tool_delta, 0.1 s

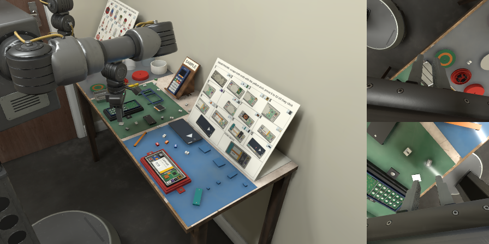R -255 733 1027, 0 100 -1, 1 -1 -100, 30. L -509 646 1305, 0 100 0, 37 0 93, 18. Base. Camera 797, 0 60 80, 100 0 0

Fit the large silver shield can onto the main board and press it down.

R479470514501500507500 L499500500 B500500500
